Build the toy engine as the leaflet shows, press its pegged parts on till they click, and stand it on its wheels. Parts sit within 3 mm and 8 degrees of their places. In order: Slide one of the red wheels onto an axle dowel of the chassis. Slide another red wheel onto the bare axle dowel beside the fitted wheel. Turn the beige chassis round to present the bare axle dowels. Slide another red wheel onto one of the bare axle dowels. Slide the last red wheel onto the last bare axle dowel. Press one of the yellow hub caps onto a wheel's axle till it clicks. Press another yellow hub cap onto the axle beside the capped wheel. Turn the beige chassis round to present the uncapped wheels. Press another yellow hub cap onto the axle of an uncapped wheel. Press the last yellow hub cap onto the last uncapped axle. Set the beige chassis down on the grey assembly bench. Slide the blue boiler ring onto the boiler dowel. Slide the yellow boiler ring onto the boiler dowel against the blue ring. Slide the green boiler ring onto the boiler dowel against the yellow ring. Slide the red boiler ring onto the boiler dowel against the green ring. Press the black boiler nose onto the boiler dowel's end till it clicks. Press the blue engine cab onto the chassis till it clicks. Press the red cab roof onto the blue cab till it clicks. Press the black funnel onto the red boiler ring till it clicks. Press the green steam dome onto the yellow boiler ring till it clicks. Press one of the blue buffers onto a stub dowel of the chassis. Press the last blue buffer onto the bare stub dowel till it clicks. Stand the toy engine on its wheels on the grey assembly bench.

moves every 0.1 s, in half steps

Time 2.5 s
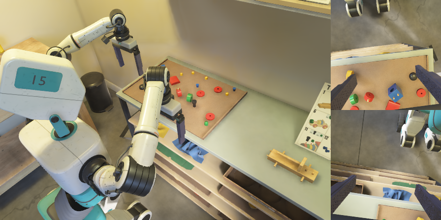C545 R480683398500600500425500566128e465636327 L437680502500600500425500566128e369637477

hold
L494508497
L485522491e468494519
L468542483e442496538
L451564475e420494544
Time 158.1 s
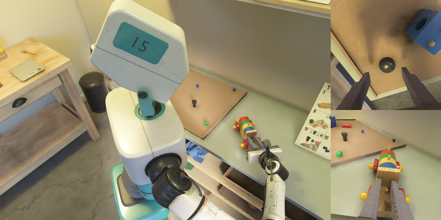C545 R571737425494542591600500507020e544699296 L436736548471594481555500417068e402658510

L500510496
L499520494
L499530492
L497534494
L496530496
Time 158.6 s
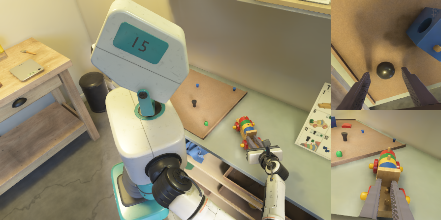C545 R571737425494542591600500507020e544699296 L435743546471594481555500417068e402658510

L496520498
L498510500
hold
L500500500
L500500500500500500460
L500500500500500500460
L500500500500500500460
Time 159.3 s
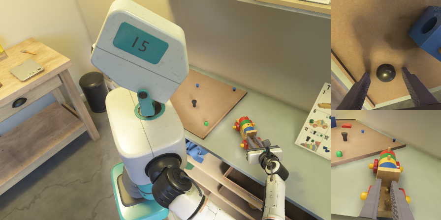C545 R571737425494542591600500507020e544699296 L435746546471594481555500417068e402658511

hold
L500500500500500500460
L500500500500500500490
L500500500500500500490
L500500500500500500490
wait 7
L500490500
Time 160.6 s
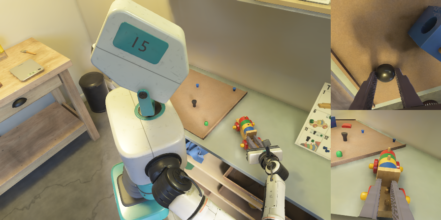C545 R571737425494542591600500507020e544699296 L435745546471594481555500417040e402658511

L500478498
L506456495500500498500e487500491
L515436492497504494500e485502489
L538430478493512487500
L562432462490520479500
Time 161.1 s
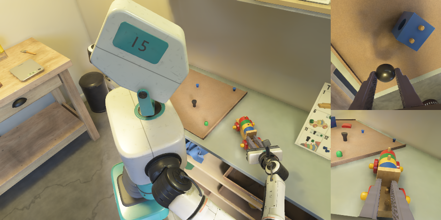C545 R571737425494542591600500507020e544699296 L441730543478595480550494413040e399657508

L584438451487528473500
L593444444483530470500
L598446440481530468500e517500512
L598446440482532466500e520502514
L598450440482532466500e524514518
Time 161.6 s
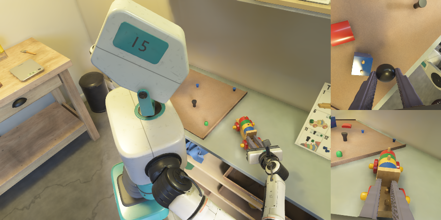C545 R571736425494542591600500507020e544699296 L467714527500595470516470406040e402658511

L598456440482532466500
L598472440482532466500
L598486440482530466500
L598496438482530466500
L598500438482532464500
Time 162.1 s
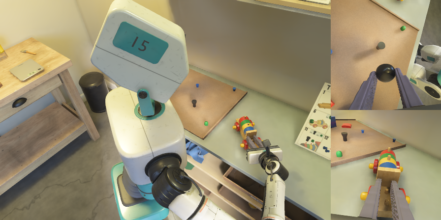C545 R571737425494542591600500507020e544699296 L495709510517586452475457413040e412662517

L598500438482532464500
L596498440484530465500
L594500440484530465500
L596500438484532463500
L594506438484532465500
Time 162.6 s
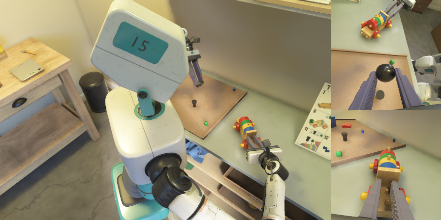C545 R571737425494542590600500507020e544699296 L522709493525570433436460435040e429665523

L592516440482530466500
L590530441482530466500
L587544443485530467500e594532498
L587552443487528467500
L587554443486528465500
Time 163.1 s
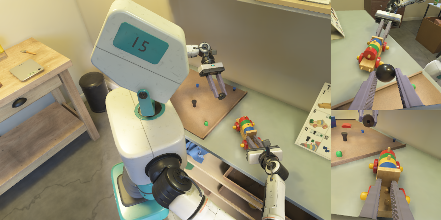C545 R571737425494542590600500507020e544699296 L548719477522550416410477463040e456674523

L585556443485530467500
L583556443485528467500
L571554443489524471500
L555548446492518479500
L534534458495512488500
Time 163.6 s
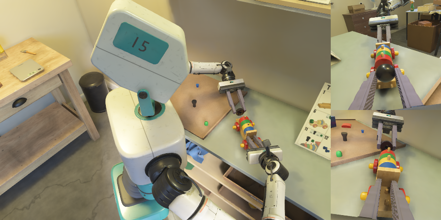C545 R571737425494542590600500507020e544699296 L567733461512534407401498487040e487690508

L515520472499504494500
L503510488
hold
L500500500
hold
hold
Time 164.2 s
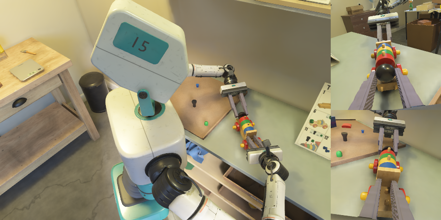C545 R571737425494542591600500507020e544699296 L568735459512535407401500488040e489691506

L500500496
L501502494498502500500
L501502492
L501502490
L499502490
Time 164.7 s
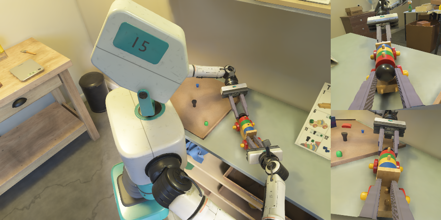C545 R571737425494542591600500507020e544699296 L568736457511534407401500489040e490692505

L501500492
L501500492
L501500490
L501500490
L501500490
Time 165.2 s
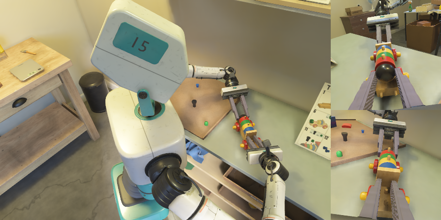C545 R571737425494542591600500507020e544699296 L568736454511534407401500488040e490692505

hold
hold
L501500490
L502500482
L503500472
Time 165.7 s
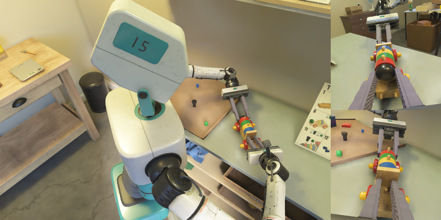C545 R571737425494542590600500507020e544699296 L568736453511534407401500488040e489692505

L503500466
L502500462
L502502460
L501502470
L499502486
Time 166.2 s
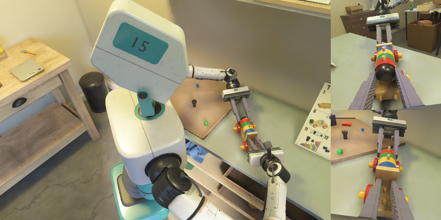C545 R571737423494543590600500507020e543699295 L569736450511535407401500488040e489693505

L498502502
L497502514498502500510
L497500510
L498500504
hold
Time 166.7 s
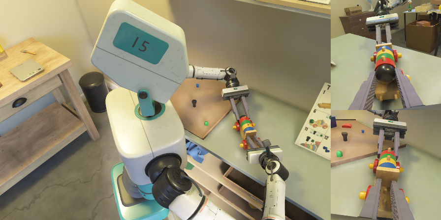C545 R571737425494542590600500507020e544699296 L568736453510534407401500489040e490693505

L500500502
hold
hold
L500500500
hold
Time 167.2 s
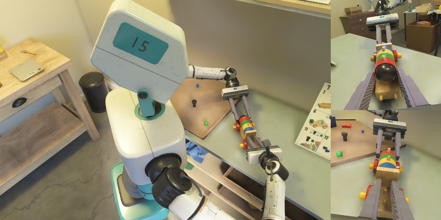C545 R571737425494542591600500507020e544699296 L568736453510534406401500489050e490693505

hold
R499490494 L499498506
R501478486496500500540 L498494516500500500526
R505468467488500499500 L495488535
R505466449478500498500 L489484549502498500500
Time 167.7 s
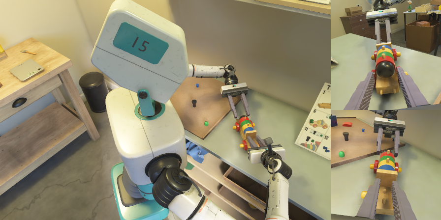C545 R571731420494548588600500507036e545694293 L568734458511534407401500489051e490692505

R507474433466498497500 L472480563504492504500e460474538
R508482425455496496500 L453482571509484509500
R510486419449498497500 L431488573513476513500
R511488414449498495500 L415492569516472515500
R511486412449498495500 L408494568518470516500
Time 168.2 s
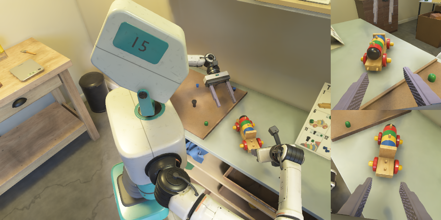C545 R574726398496580559600499509060e547678289 L550730478525547415406492468076e465683520

R511486412447498497500 L408494568518470518500
R511484412447496497500e520450522 L406494568516470518500
R511482414447496497500 L405494570516470516500
R509480415449498497500 L405494570518470516500
R510480421451498497500 L407492570518470516500
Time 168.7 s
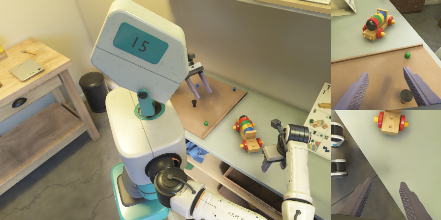C545 R578721374499599515599500510060e552665293 L523728497539565435422486439076e429668523

R508484439464498498500 L405492570516470518500
R504490461476498498500 L405494572516470518500
R502496480 L405494570518470518500
R500500496496500500500 L403494570518470516500e421458452
L403494572518470516500e428464449
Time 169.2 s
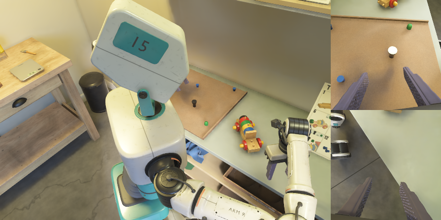C545 R579719366500600500599500511060e553662296 L496726516544581460447487416076e404654511

L403494572518468518500
L403492572518468518500
L403492570518470518500
R500500500 L404492568516472516500
L412492563516472515500
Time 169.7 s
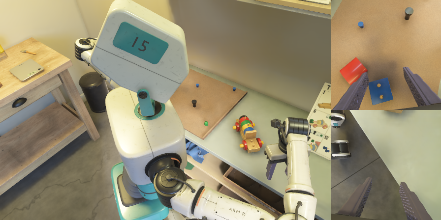C545 R578719367500600500599500511060e553662297 L469724536538592487476496403076e391643497

L433494549511478513500
L457496530507488509500
L480500516505494506500
L494500505
hold
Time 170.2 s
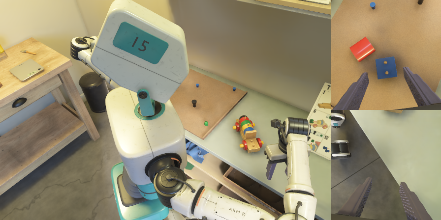C545 R578720367500600500599500511060e553662296 L461723541533594495485500401076e389639492

hold
L502510500
L504522498
L508536497
L510546497500500498500
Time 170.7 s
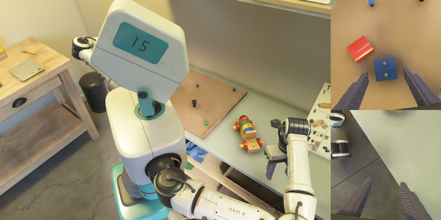C545 R578720367500600500599500511060e553662296 L462730541533594495485500401076e390640494

L510546497
L508538497e503516512
L506526499
L502512500
L500504500
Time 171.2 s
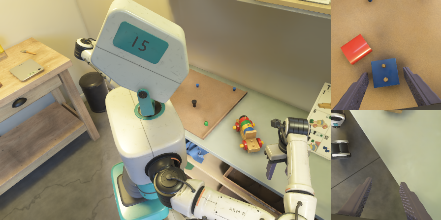C545 R579720367500600500599500511060e553662296 L463737541534594494485500401076e391643497

hold
hold
L500500500500500500460
L500500500500500500460
L500500500500500500460
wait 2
L500500500500500500460
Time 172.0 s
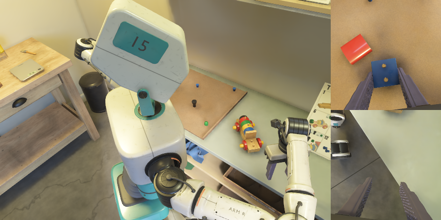C545 R578720367500600500599500511060e553662296 L463737541534594494485500401050e391643497

L500500500500500500490
L500500500500500500490
L500500500500500500490
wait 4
L500492500
L504482496
L516470480500506500500
L534464460500512500500
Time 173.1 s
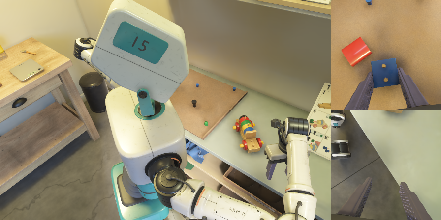C545 R578720367500600500599500511060e553662296 L465733539534594494483500401050e391642496

L556468438500518500500
L570472421500524500500
L578476412500528500500
L579476410500528498500e527514531
L581476409498528498500e534524541
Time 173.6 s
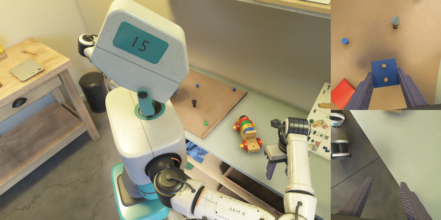C545 R579720367500600500599500511060e553662296 L484726517531594487461501408050e396641501

L579476410498528498500e549532549
L579478410498528498500
L579476410500528498500
L579476410500528500500
L579476410498526500500
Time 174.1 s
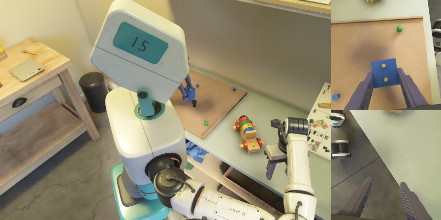C545 R578719367500600500599500511060e553662296 L507719492526594479438500422050e415654517

L579478410498526498500
L579476410498528498500
L579476410500528498500e659580506
L579476410500528498500
L579476408500528500500
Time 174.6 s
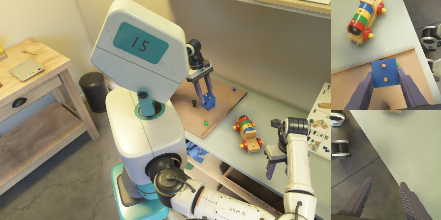C545 R579720367500600500599500511060e553662297 L529713468520594473420500441050e456678523

L577478408498528500500
L579476408498528498500
L577476410500528498500
L577476410500528498500
L577476410500526498500e595468430
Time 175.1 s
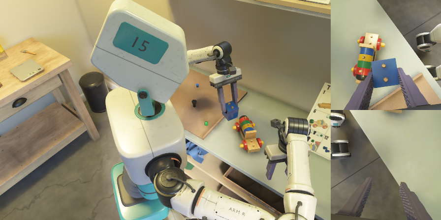C545 R579720367500600500599500511060e553662297 L551706443511594468407499465050e494679507

L579476410498526496500e583452429
L578478412498526496500
L567494425500524498500
L552514440500518498500
L533542465498510496500
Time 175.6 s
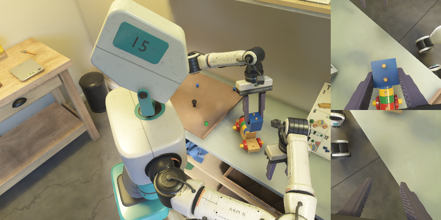C545 R579720367500600500599500511060e553662296 L570704421503594467401499487050e513670486

L515566486498504496500
L504580498
L502578500498500500500
L500560500
L500536500
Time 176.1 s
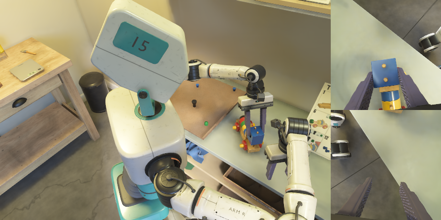C545 R579720367500600500599500511060e553662296 L572723419504594466401500489050e512680486

L500516500
hold
hold
hold
L498500502
L496504502500502500500
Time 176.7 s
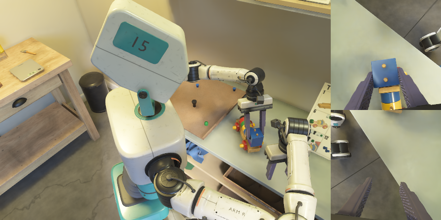C545 R579720367500600500599500511060e553662296 L572725419504594466401500489050e511681486

L496506504
L496508504500504500500
L496508504
L498510502
L500510500
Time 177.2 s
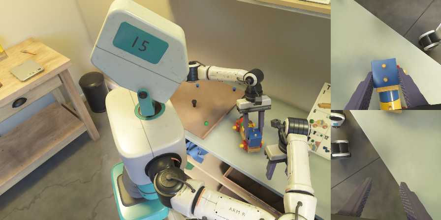C545 R578720367500600500599500511060e553662296 L571727420503594466400500491050e510682487

L500510500
L500510500
L500510500
L500506500
hold
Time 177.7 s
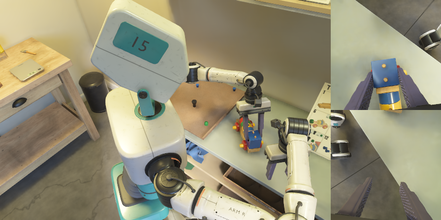C545 R579720367500600500599500511060e553662296 L571730420503594466400500491050e510684487

hold
L500506500
L500512500
L500520500502500502500
L500526502
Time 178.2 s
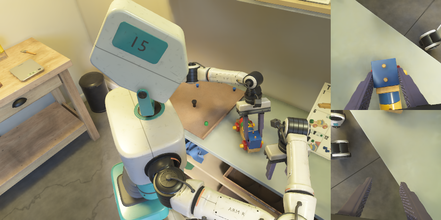C545 R578719367500600500599500511060e553662296 L571730420503594465400500491050e510684487

L500528502
L498528502
L498520502
L498510502502500502510
L498508502502500502508
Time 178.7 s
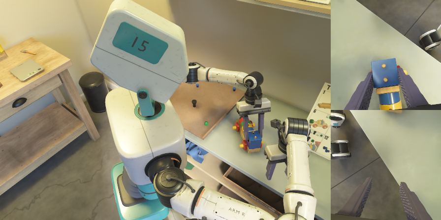C545 R578720367500600500599500511060e553662296 L571730420503594466400500491050e510684487

hold
hold
L500498498500500500500
hold
hold
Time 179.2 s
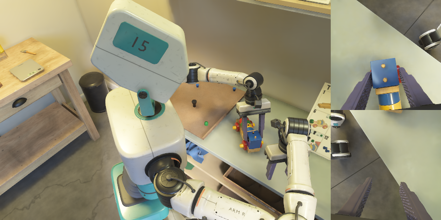C545 R578719367500600500599500511060e553662296 L571731420503594466400500491058e510684487

hold
L500492504
L501482508
L499470512
L498458516500500500526
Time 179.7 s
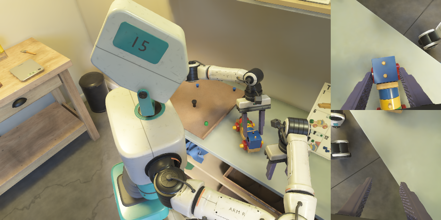C545 R579720367500600500599500511060e553662296 L571726422503594466400500491058e510682488

L495448527
L486448542502500500500
L468464562504498502500
L452488583506496501500
L441506596506496501500
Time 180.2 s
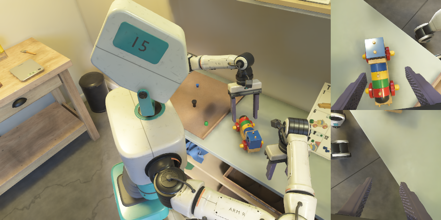C545 R579720367500600500599500511060e553662296 L563717439504595469401501489084e503677498

L436516601506494503500
L432518603508494503500
L432518605508496503500
L434518605508496503500
L434520603508496503500
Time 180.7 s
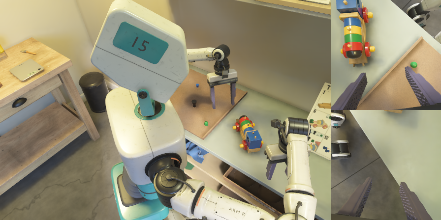C545 R578720367500600500599500511060e553662296 L544722468504597477401500484084e480678516

L434520603508494503500
L434518605508494503500
L434518605508496503500
L432518603508496503500
L432518603508494503500
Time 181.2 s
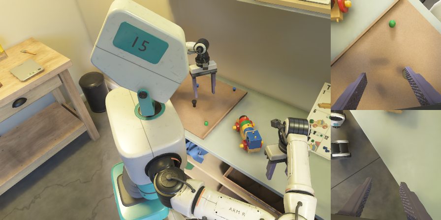C545 R578720367500600500599500511060e553662296 L524727497503599484402499479084e453675524

L434518603508494503500
L434518605508494503500
L434518605508494503500
L434518603508494501500
L434518603508496501500
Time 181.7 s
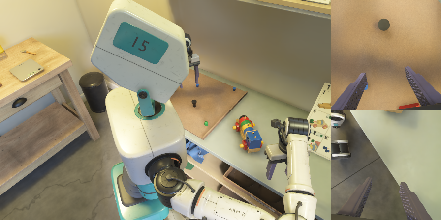C545 R578720367500600500599500511060e553662296 L505732526502600491404499473084e431667523

L434518605508496503500
L434518605508494503500
L436518601510494501500
L439516593510494501500
L453512571
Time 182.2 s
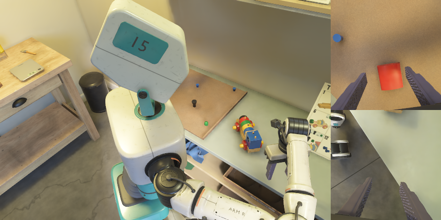C545 R578719367500600500599500511060e553662296 L488737553501600499405500468084e421661520

L471506547504498502500
L486504522
hold
L500500500
hold
L502502500
